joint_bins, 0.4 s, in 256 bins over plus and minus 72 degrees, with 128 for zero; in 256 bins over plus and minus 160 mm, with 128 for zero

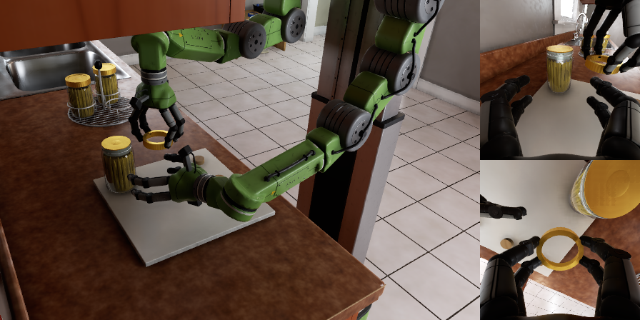R joints -6 -16 90 34 128 137 -164, 507 -152 1023, 1 0 -100, 47 -88 0, 59, tips 19 -37 146, 18 38 146, -18 38 147, -18 -38 146. L joints -1 4 36 44 106 -90 23, 584 -50 996, 22 -95 -21, -97 -22 0, 94, tips 18 55 146, 18 -55 147, -18 -55 147, -18 55 147. Torso joints 804. Base. Camera 985 682 1555, -57 -63 -53, -76 65 4

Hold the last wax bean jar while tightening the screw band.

131 168 110 107 125 131 133 88 128 127 128 128 129 128 128 129 129 128 128 128 128 129 127 127 128 128 127 190 128 128 128 128 128 128 128 128 128 128 128 128 130 128 128 128
